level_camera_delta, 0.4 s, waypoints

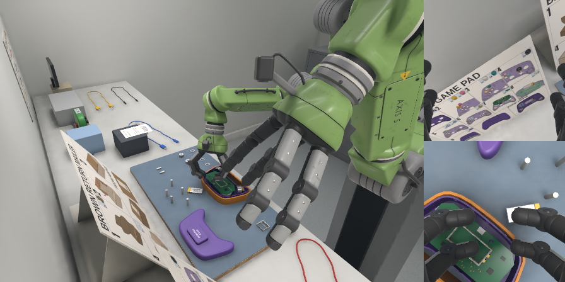R -8 554 696, -11 92 -38, -96 -1 28, 33, tips 18 -25 131, 18 24 130, -18 24 130, -18 -24 130. L 45 221 252, -60 76 -26, -5 29 96, 126, tips 18 74 147, 18 -74 147, -18 -74 147, -18 74 147. Base. Camera 622, 0 51 86, 100 0 0

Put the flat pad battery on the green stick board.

R480500500522420502497t500501500i500498500m500499500r500501500 L500500500 B500500500
